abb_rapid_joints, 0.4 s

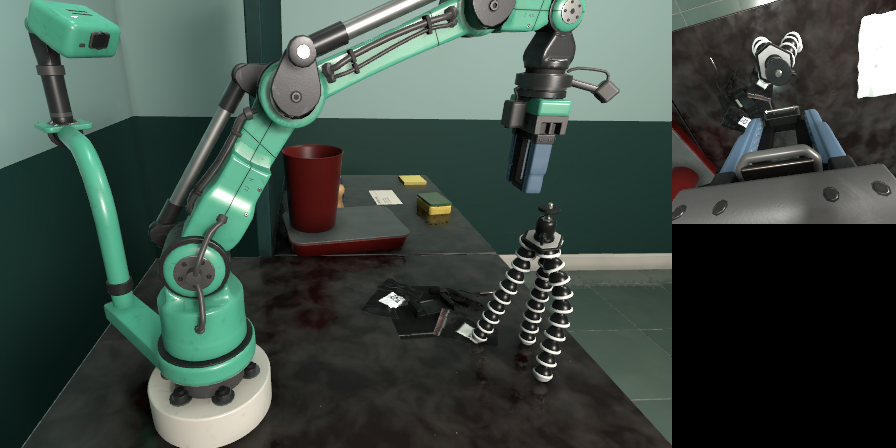R joints 35 32 67 0 90 -168, 317 -223 275, -1 0 -100, -74 -68 1, 37. Camera -205 -377 416, 69 61 -39, 66 -75 2
MoveAbsJ [35.1,31.7,66.6,-0.2,90.3,-167.7], vmax, fine, tool0;
g_MoveTo 37.3;

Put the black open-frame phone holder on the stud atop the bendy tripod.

MoveAbsJ [35.9,36.0,66.0,-0.2,89.2,-168.0], vmax, fine, tool0;
g_MoveTo 27.2;
